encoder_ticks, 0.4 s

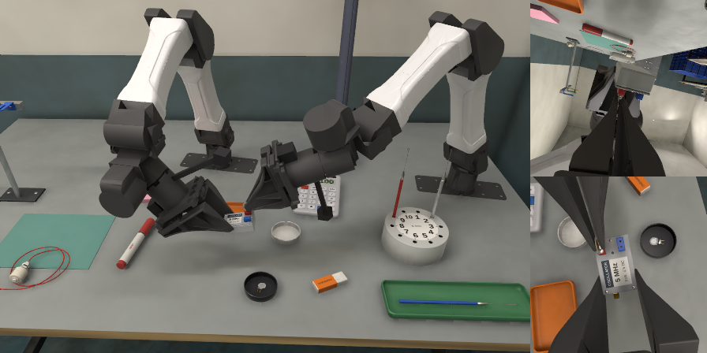R joints -2 21 97 67 54 77, 394 -176 102, -7 60 -80, 99 15 3, 34. L joints 45 21 103 -9 59 -10, 378 -137 128, 17 -91 -37, 98 21 -6, 4. Camera 939 4 589, -81 -17 -57, -19 98 -1
2025,2291,3157,2816,2658,2919,34,2563,2287,3224,1947,2716,1930,4

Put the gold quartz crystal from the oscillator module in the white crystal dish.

2025,2291,3157,2818,2650,2919,24,2561,2283,3220,1957,2715,1937,2
